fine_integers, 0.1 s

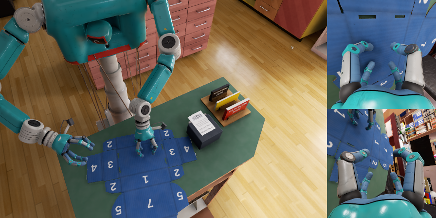R 566 -240 140, 58 71 -40, 81 -56 19, 70, tips 0 -42 123, 42 0 123, 0 41 123, -41 0 123. L 598 -12 24, 47 -11 -88, 76 55 34, 53, tips 0 34 123, 32 0 122, 0 -32 122, -34 0 123. Base. Camera 1003 -132 918, -53 26 -81, 43 90 1
56621,-24038,14013,-20226,-12292,-14617,6953,0,-4204,12272,4164,0,12296,0,4089,12273,-4089,0,12273,59789,-1167,2435,12856,23252,1884,5340,0,3446,12302,3242,0,12157,0,-3234,12158,-3445,0,12275,0,0,0

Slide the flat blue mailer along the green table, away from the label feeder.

56808,-24050,13897,-20236,-12278,-14587,6986,0,-4122,12277,4161,0,12288,0,4125,12276,-4125,0,12277,59826,-1025,1410,12828,23301,1899,5847,0,3435,12301,3634,0,12409,0,-3672,12408,-3480,0,12282,-5,0,0
